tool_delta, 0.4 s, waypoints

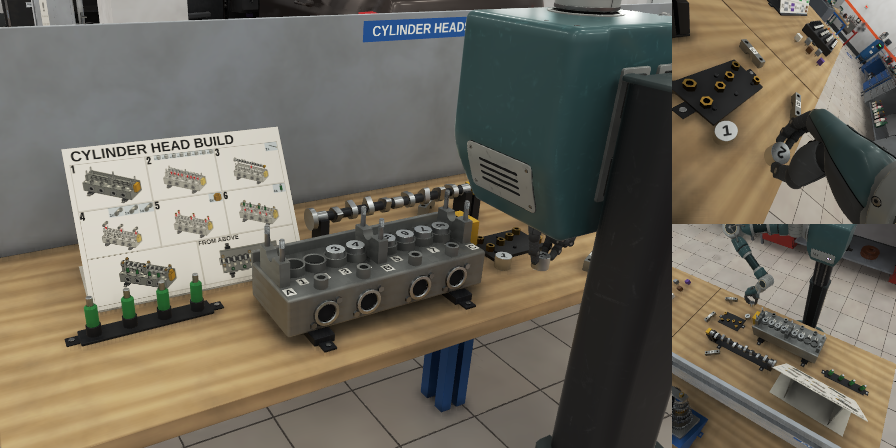R 425 573 1132, -1 100 0, 78 1 62, 27, tips 15 26 124, 24 68 125, 6 67 125, -10 41 58, -22 41 52. Base. Camera 640, 1 42 91, 100 -3 0

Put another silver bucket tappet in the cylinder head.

R515494401499501490485t503524493i498486496m500489496r499502498l500501498 B500500500
